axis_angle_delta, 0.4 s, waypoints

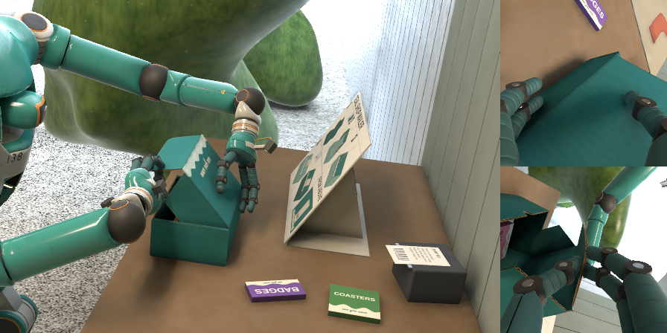R 467 -90 187, -2 100 2, -50 -2 87, 0, tips 0 -8 145, 12 9 147, -12 3 146. L 620 12 106, 1 -70 -72, -48 -63 61, 94, tips 0 56 145, 12 -55 147, -12 -55 147. Base. Camera 752 -1354 728, -7 93 -37, 99 12 10

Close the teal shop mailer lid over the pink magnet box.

right position: 0.4 0.0 -1.2; rotation: -0.01 -1.00 -0.01 11.5; thumb: 0.0 0.7 -0.4; index: 0.0 -0.8 -0.3; middle: 0.0 -0.5 -0.2
left position: -0.1 0.0 -0.1; rotation: 0.49 -0.50 -0.71 0.9; gripper: 9.4; thumb: 0.0 -0.1 0.0; index: 0.0 0.0 0.0; middle: 0.0 0.0 0.0
base: 0.0 0.0 0.0
